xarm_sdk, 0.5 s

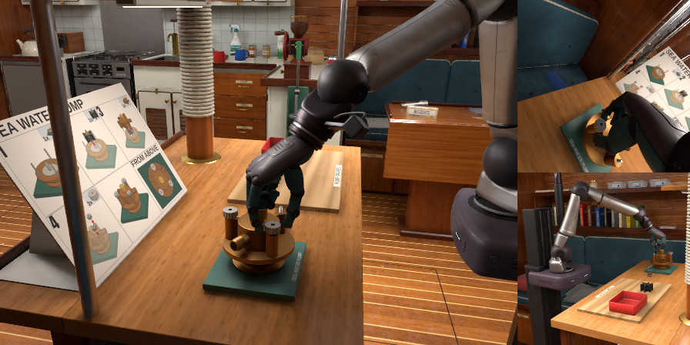R 484 370 114, -1 0 -100, 85 53 -1, 18, tips 15 24 124, 15 71 126, 6 44 74, -10 40 66, -22 39 60. Base. Camera 342 964 432, 25 -90 -36, -96 -27 1
arm.set_servo_cartesian([483.7, 370.2, 114.4, -179.3, -0.3, 122.0])
arm.set_gripper_position(162)
arm.move_thumb(14.8, 23.8, 124.4)
arm.move_index(15.0, 70.6, 126.0)
arm.move_middle(6.3, 43.7, 74.2)
arm.move_ring(-10.1, 40.2, 66.2)
arm.move_little(-21.6, 39.3, 59.6)
base.move(0.0, 0.0, 0.0)

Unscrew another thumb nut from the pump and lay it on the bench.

arm.set_servo_cartesian([484.7, 370.9, 116.3, -179.7, -0.2, 59.8])
arm.set_gripper_position(166)
arm.move_thumb(14.7, 23.0, 124.4)
arm.move_index(15.4, 71.1, 126.0)
arm.move_middle(6.3, 43.8, 74.5)
arm.move_ring(-10.2, 40.2, 65.9)
arm.move_little(-21.1, 39.5, 59.3)
